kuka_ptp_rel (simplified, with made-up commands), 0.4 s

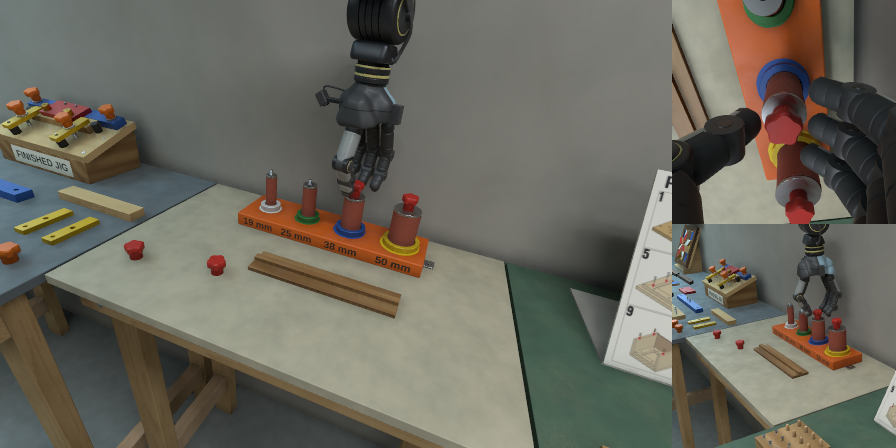R joints 36 40 6 95 -5 45 -2, 662 -381 143, 1 0 -100, 90 -45 1, 37, tips 0 -31 176, 30 27 178, 0 30 178, -30 26 177. Torso joints 570. Camera 49 -370 384, 87 2 -49, 9 -99 12

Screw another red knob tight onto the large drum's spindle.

PTP_REL {A1 6.85, A2 1.01, A3 9.78, A4 0.02, A5 -9.31, A6 0.95, A7 -35.19}
GRIP(36.7)
SET_index({index_x 0.0, index_y 0.9, index_z 0.0})
SET_middle({middle_x 0.0, middle_y -1.0, middle_z -0.1})
SET_ring({ring_x 0.0, ring_y 1.0, ring_z 0.3})
